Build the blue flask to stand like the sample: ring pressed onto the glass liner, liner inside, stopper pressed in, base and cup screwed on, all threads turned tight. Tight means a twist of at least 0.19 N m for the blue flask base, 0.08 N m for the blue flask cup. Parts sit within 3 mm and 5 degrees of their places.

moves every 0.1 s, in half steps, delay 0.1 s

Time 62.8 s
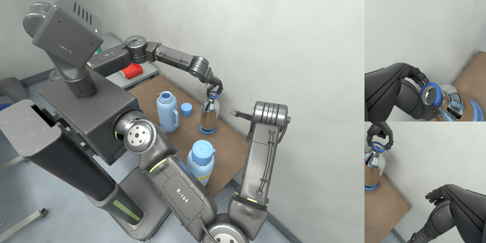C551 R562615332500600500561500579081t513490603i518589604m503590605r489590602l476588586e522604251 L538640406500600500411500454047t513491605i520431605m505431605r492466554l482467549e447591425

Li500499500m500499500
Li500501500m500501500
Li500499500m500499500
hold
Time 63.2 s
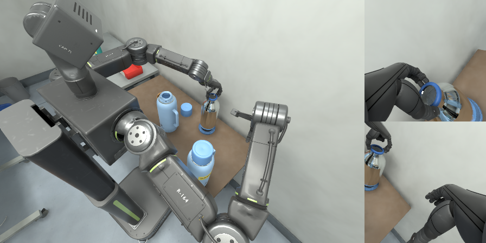C551 R562615332500600500561500579081t513490603i518589604m503590605r489590602l476588586e522604251 L538641406500600500411500454047t513491605i520431605m505431605r492466554l482467549e447592425

Li500501500m500501500
Li500500499m501500500
L496498501
L494498502i500501500m500501500
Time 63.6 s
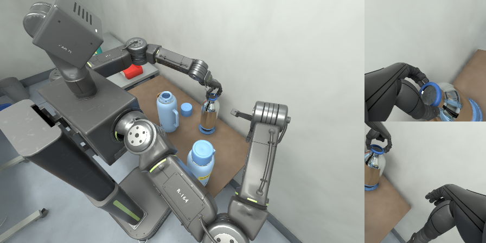C551 R562615332500600500561500579081t513490603i518589604m503590605r489590602l476588586e522604251 L538641406500600500411500454048t513491605i520431605m506430605r492466554l482467549e447592425

Li500500501m499500500
Li500502501m500502500
Li500499500m500499500
Li500501500m500501500
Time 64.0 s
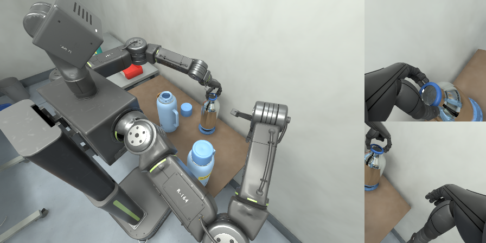C551 R562615332500600500561500579081t513490603i518589604m503590605r489590602l476588586e522604251 L538641406500600500411500454047t513491605i520431606m505431605r492466554l482467549e446592425

Li500499500m500499500
Li500502500m500501500
hold
L497498497
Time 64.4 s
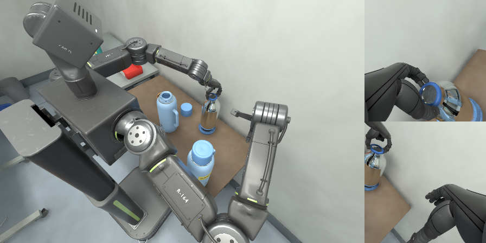C551 R562615332500600500561500579081t513490603i518589604m503590605r489590602l476588586e522604251 L538641406500600500411500454047t513491605i520431605m505431605r492466554l482467549e446592425

Lm500501500
hold
L497498499
hold
hold
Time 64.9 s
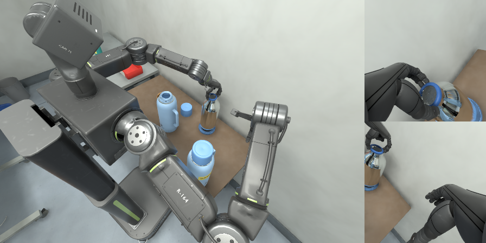C551 R562615332500600500561500579081t513490603i518589604m503590605r489590602l476588586e522604251 L538641406500600500411500454047t513491605i520432605m505432605r492466554l482467549e446592425

hold
L497500499t500500499i500498500m500498500
Lt500501500i500497500r500500501l500500501
Lt500503500i500496500m500496500
L496500501t500504500i500496500m500496500
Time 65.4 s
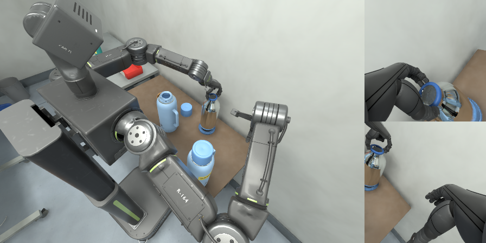C551 R562615332500600500561500579081t513490603i518589604m503590605r489590602l476588586e522604251 L538642405500600500411500454049t512492604i520430605m505430605r492466555l482467549e447592425

Li500497500
Lt500502500m500498500
L496496499
L496486499
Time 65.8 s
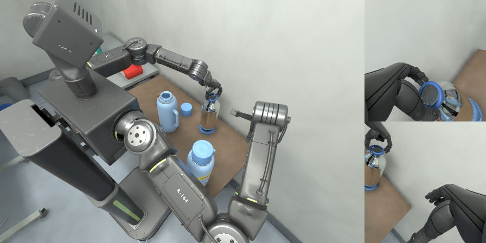C551 R562615332500600500561500579081t513490603i518589604m503590605r489590602l476588586e522604251 L538642406500600500411500454056t512495604i520426605m505426605r492466555l482467550e447592425

L496476501
L496478501
L498486501
hold
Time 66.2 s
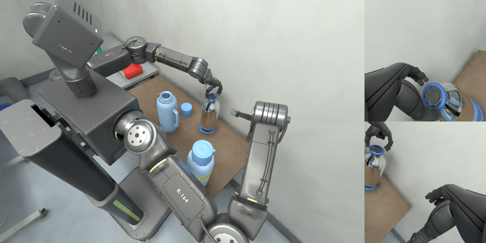C551 R562615332500600500561500579081t513490603i518589604m503590605r489590602l476588586e522604251 L538639406500600500411500454057t512495604i520426605m505426605r492466555l482467550e446591425

hold
hold
L505502490t500503500i500497500m500497500
L513506483
L512518481i500497500
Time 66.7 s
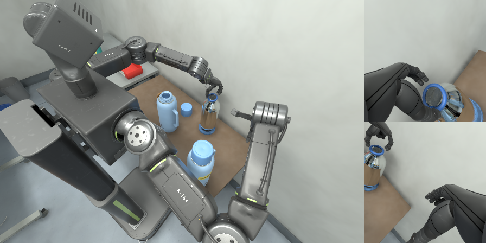C551 R562615332500600500561500579081t513490603i518589604m503590605r489590602l476588586e522604251 L538639406500600500411500454058t512496604i520426606m505425605r492466555l482467550e447591425

L508526487
L503522497e508528493
L503512503e504524494
L503502508e506516494
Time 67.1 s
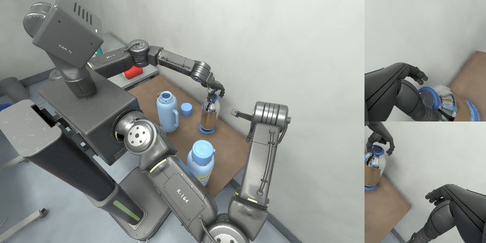C551 R562615332500600500561500579081t513490603i518589604m503590605r489590602l476588586e522604252 L540642403500600500411500454062t512498604i520423606m505423605r492466555l482467550e449593422

L502498506
L497490499
L491482493t500499500i500501500m500501500
L486476496t500494500m500502500
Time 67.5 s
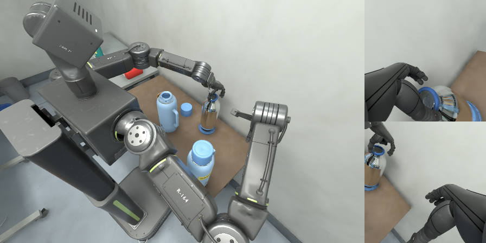C551 R562615332500600500561500579081t513490603i518589604m503590605r489590602l476588586e522603251 L541642404500600500411500454063t513498604i520423606m505423605r492466555l482467550e449595422

L484476503t500489500i500504500m500505499r500500498l500500498
L481482513t501482499i499508500m500509499
L480488516t500501500i500499500m500501500r500500501l500500501
L485494512t500508500i500499500
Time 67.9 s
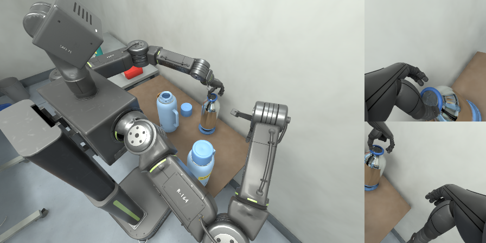C551 R562615332500600500561500579081t513490603i518589604m503590605r489590602l476588586e522603251 L539639404500600500411501454047t513488604i520427606m505428605r492466554l482467548e448593424

hold
hold
hold
hold
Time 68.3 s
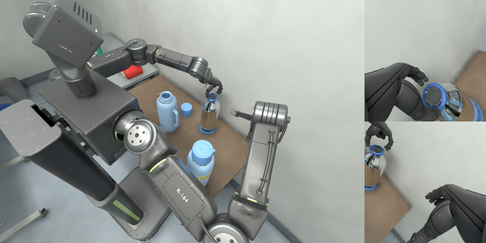C551 R562615332500600500561500579081t513490603i518589604m503590605r489590602l476588586e522603251 L538638406500600500411500454056t513495604i520426606m505427605r492466556l482467550e446593425

L504502492t500503500i500498500m500497500
L512508485
L514518485t500503500i500497500m500497500
L509528488
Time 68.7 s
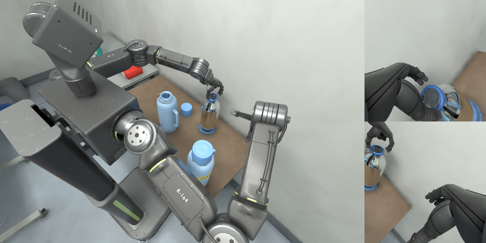C551 R562615332500600500561500579081t513490603i518589604m503590605r489590602l476588586e522603251 L539639404500600500411500454061t513497604i520424606m506424605r492466556l482467550e447593424

L505524496
L503512503
L503502508
L502496506
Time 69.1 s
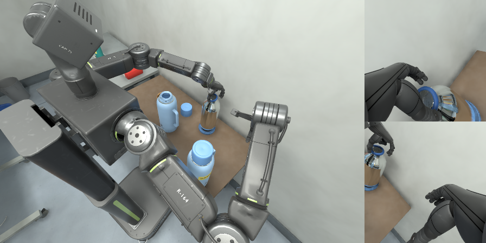C551 R562615332500600500561500579081t513490603i518589604m503590605r489590602l476588586e522603251 L541643404500600500411500454063t513499604i520423606m506423605r492466556l482467550e449596422

L496490499
L491482493t500499500i500501500m500501500
L486476496t500495500m500502500r500500499l500500499
L484476503t500489500i500504500m500505500r500500498l500500498
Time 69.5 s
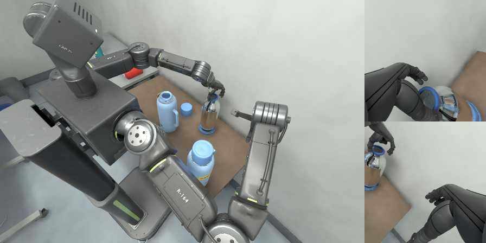C551 R562615332500600500561500579081t513490603i518589604m503590605r489590602l476588586e522603251 L541641404500600500411500454062t513498604i520423606m506424605r492466556l482467550e449595422

L482482510t500498500i500503500m500502500r500501500l501500500
L481488513t500493500i500504500m500504500r500501500l501500500
L484494510t500503500i500500499m500499500r500500501l500500501
Li500499500m500499500
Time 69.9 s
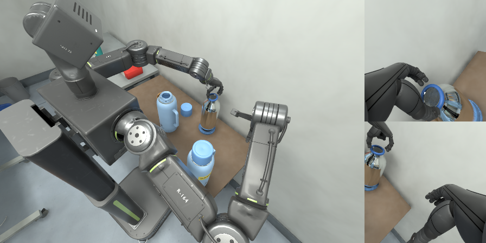C551 R562615332500600500561500579081t513490603i518589604m503590605r489590602l476588586e522603251 L538639405500600500411501454051t513491605i520427606m505428605r492467555l482467549e447594424

Li500499500
hold
hold
L508500493t500503500i500498500m500498500
L518506485
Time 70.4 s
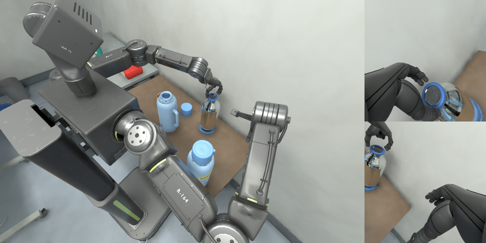C551 R562615332500600500561500579081t513490603i518589604m503590605r489590602l476588586e522603251 L538639406500600500411500454056t513495604i520426605m505426605r492466556l482467550e446594425

L520518484t500504500i500497500m500497500
L513526489e517508481
L508522497
L503512503
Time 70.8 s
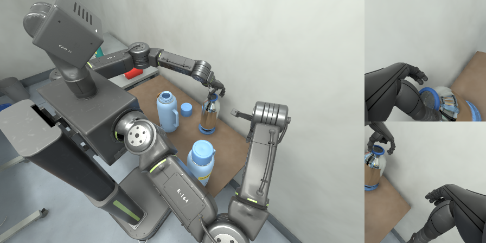C551 R562615332500600500561500579081t513490603i518589604m503590605r489590602l476588586e522603251 L541642404500600500411500454063t513499605i520423605m506423605r492466556l482467550e449595422

L502502506
L502498506
L497490499
L491482493t500499500
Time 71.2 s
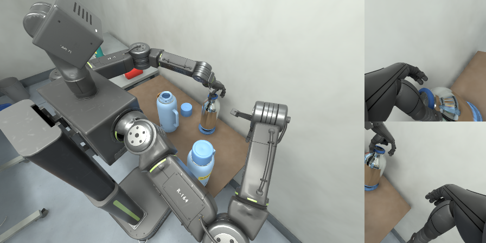C551 R562615332500600500561500579081t513490603i518589604m503590605r489590602l476588586e522604252 L542643405500600500411500454063t513499605i520423605m506423605r492466556l482467550e450595421

L483476495t500495500i500502500m500503500r500500499
L480476503t500498500m500502500r500499500
L476482511t500496500i500502500m500502500r500499500
L476488515t500488500i500506500m500506500r500500498l501499498
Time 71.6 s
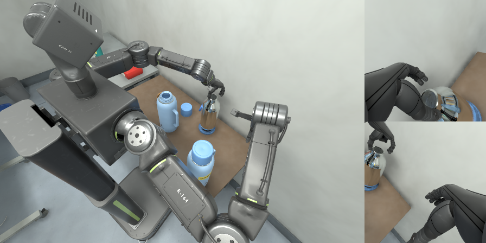C551 R562615332500600500561500579081t513490603i518589604m503590605r489590602l476588586e522604251 L540639404500600500411501454059t513496605i520425605m506425605r492466555l482467550e449594422

Lt500497500i500501500m500502500r500501500l501500500
L489498506t500503500m500499500
Lm500498500r500500501l500500501
hold
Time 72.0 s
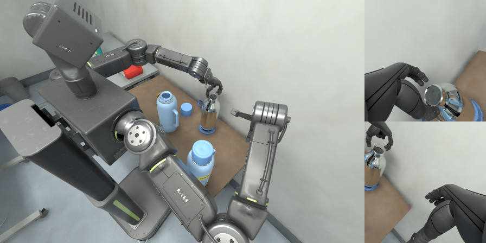C551 R562615332500600500561500579081t513490603i518589604m503590605r489590602l476588586e522604251 L538639406500600500411500454055t513494605i520426605m506426605r492467555l482467550e446593425

hold
hold
hold
hold
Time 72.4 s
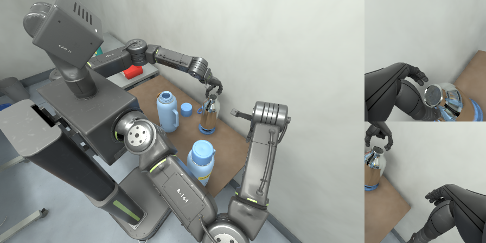C551 R562615332500600500561500579081t513490603i518589604m503590605r489590602l476588586e522604251 L538639406500600500411500454056t513495605i520426605m506426605r492466555l482467550e446593425

hold
hold
hold
hold
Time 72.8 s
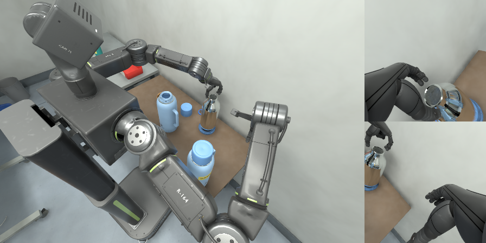C551 R562615332500600500561500579081t513490603i518589604m503590605r489590602l476588586e522604251 L538639406500600500411500454056t513495605i520426605m506426605r492466555l482467550e446593425

L497476499t500502500i500498500m500498500
L497454499t500503500i500497500m500497500
L496442499t500503500i500497500m500497500e502460495
L496446499m500498500e500450494
L496462501e502458493
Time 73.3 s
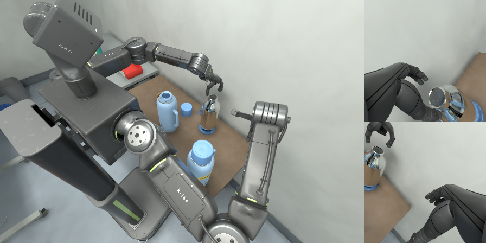C551 R562615332500600500561500579081t513490603i518589604m503590605r489590602l476588586e522604251 L538633406500600500411500454061t513497605i520424605m506424605r492466555l482467550e446590425

hold
hold
hold
B500500499
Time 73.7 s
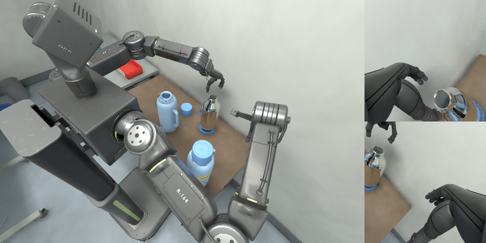C551 R562615332500600500561500579081t513490603i518589604m503590605r489590602l476588586e522603251 L538628406500600500411500454063t513498605i520423605m506423605r492466555l482467550e446585425

B500501492
B500503480
B499506464
L495498498 B499508450
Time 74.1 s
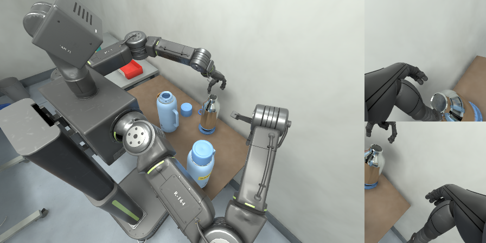C551 R562615327500600500564500577081t513490603i518589604m503590605r489590602l476588586e519603249 L540629402500600500410500457063t513498605i520423605m506423605r492466555l482467550e448585424

B499509439
B500510431
B499511426
B499512424
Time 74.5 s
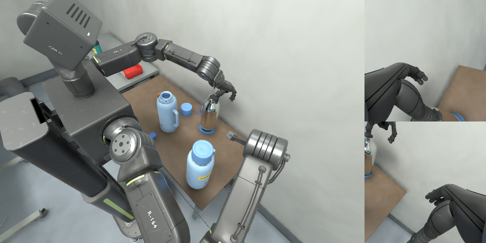C551 R556615304500600500576500565081t513490603i518589604m503590605r489590602l476588586e502604236 L548628381500600500403500474063t513498605i520423605m506423605r492466555l482467550e460585420

B499511425
B500511430
B500509438
B499508449
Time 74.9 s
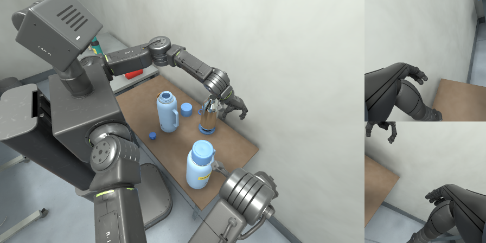C551 R544615279500600500588500547081t513490603i518589604m503590605r489590602l476588586e477603223 L552628356500600500400500495063t513498605i520423605m506423605r492466555l482467550e475585412

B499505461
B500504476
hold
hold
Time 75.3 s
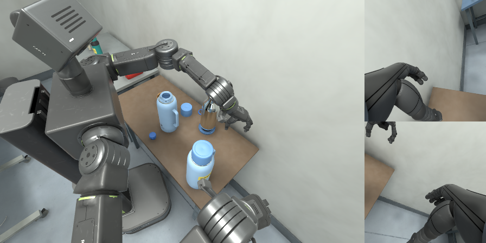C551 R537615268500600500592500538081t513490603i518589604m503590605r489590602l476588586e462603219 L553628344500600500400500504063t513498605i520423605m506423605r492466555l482467550e483585407

hold
hold
hold
L490452501500490500500e495464491
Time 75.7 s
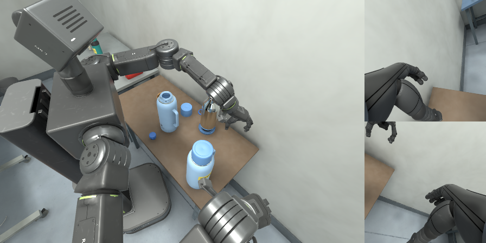C551 R537615268500600500592500538081t513490603i518589604m503590605r489590602l476588586e462603219 L553629345500600500400500504063t513498605i520423605m506423605r492466555l482467550e483585407

L483408506500480500500e488426485
L467374509500474500500e474390488
L450372513500472500500e464382494
L429384521500472500500e453384506
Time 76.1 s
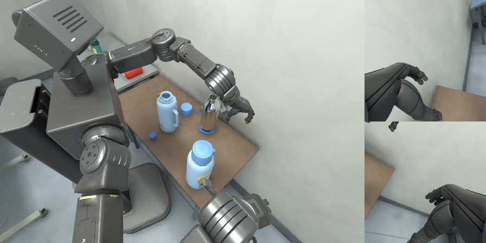C551 R537615268500600500592500538081t513490603i518589604m503590605r489590602l476588586e462603219 L549611346501600500400501491063t513498605i520423605m506423605r492466555l482467550e479569406

L410400527500474500500e440384517
L395422539500476500500e425382527
L383444547501478502500e408382528
L378468556501480502500e396388530
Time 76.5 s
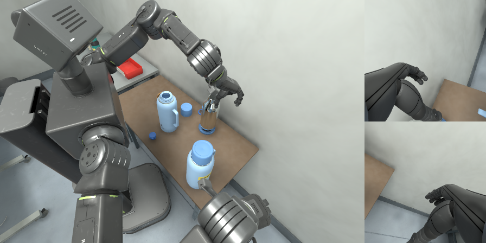C551 R537615268500600500592500538081t513490603i518589604m503590605r489590602l476588586e462603219 L535598350501600500402501478063t513498605i520423605m506423605r492466555l482467550e471554409

L376488563501482502500e390402530
L381510572499484503500e398430542
L386528578499486503500e414460556
L399544586499490503500e432486571
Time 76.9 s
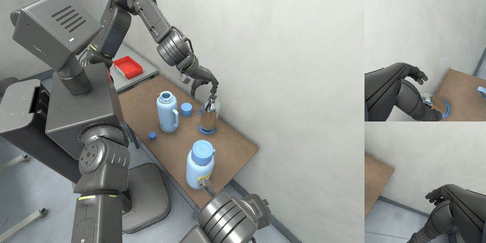C551 R537615268500600500592500538081t513490603i518589604m503590605r489590602l476588586e462604219 L513597362502600500406501467063t513498605i520423605m506423605r492466555l482467550e449535417

L410556593501492504500m500501500e444504577
L426568598m499500500e454518580
L442576599e461530582
L459584601501502502500e468544583
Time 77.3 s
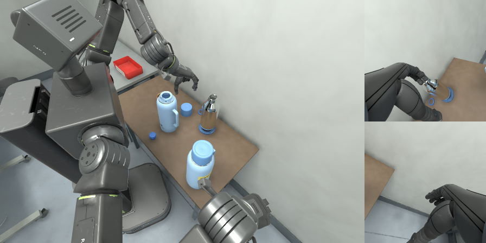C551 R537615268500600500592500538081t513490603i518589604m503590605r489590602l476588586e462603219 L500606376501600500407501464063t513498605i520423605m505423605r492466555l482467550e441536428

L475588604501506502500e472554584
L492592604501510502500m501500500
L508592601500512500500
L521592596500514500500e488600587
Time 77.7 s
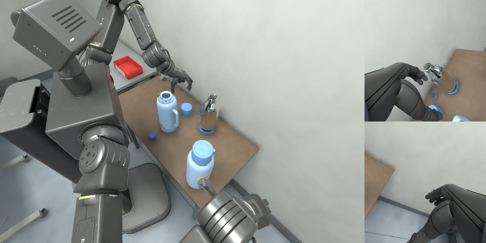C551 R537615268500600500592500538081t513490603i518589604m503590605r489590602l476588586e462604219 L497621394500600500405500467063t513498605i520423605m505423605r492466555l482467550e436544442

L531592595500516500500e486624588
L539594592502520499500i500501500e484640582
L545596592502522499500e479636567
L552594588501526497500e482614546
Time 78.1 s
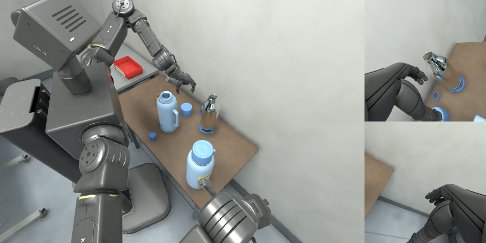C551 R537615268500600500592500538081t513490603i518589604m503590605r489590602l476588586e462603219 L504639412499600500402499479062t513498605i520423605m506423605r492466555l482467550e432569460

L557594584501528497500e493596528
L561594578501530497500e505574515
L562598574501532497500e522558503
L565600570499534498500e531560498
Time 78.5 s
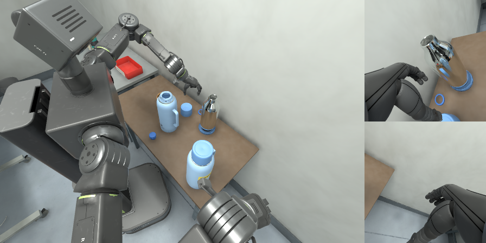C551 R537615268500600500592500538081t513490603i518589604m503590605r489590602l476588586e462604219 L513654424499600500400499494062t513498605i520424605m506423605r492466555l482467550e432581463

L563602565499536498500e540564492
L563606558499538498500t500499500e546572486
L559610553501538497500e558576478
Re502504499 L555616547501540497500
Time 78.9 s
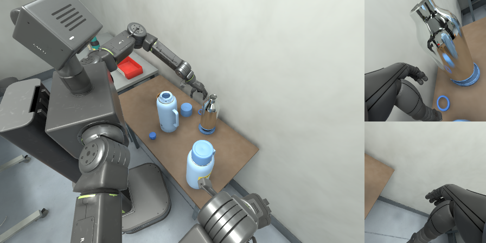C551 R537614268500600500592500538081t513490603i518589604m503590605r489590602l476588586e462603219 L523672435498600500401499516062t513498605i520424605m506423605r492466555l482467550e438591462

L550618540501540496500
L540620528501540496500
L526620519499536496500
L512586509499524496500
